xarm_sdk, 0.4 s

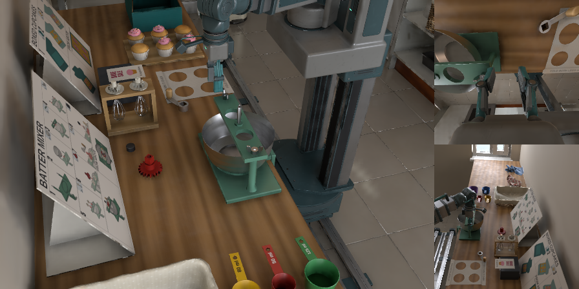R 471 300 162, 0 0 -100, 0 -100 0, 46. Base. Camera 784 1359 885, -22 -72 -65, -96 28 1
arm.set_servo_cartesian([471.0, 300.3, 161.8, -179.7, -0.2, 0.2])
arm.set_gripper_position(408)
base.move(0.0, 0.0, 0.0)

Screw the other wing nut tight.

arm.set_servo_cartesian([430.6, 319.5, 160.9, -179.9, -0.2, 0.3])
base.move(0.0, 0.1, 0.0)
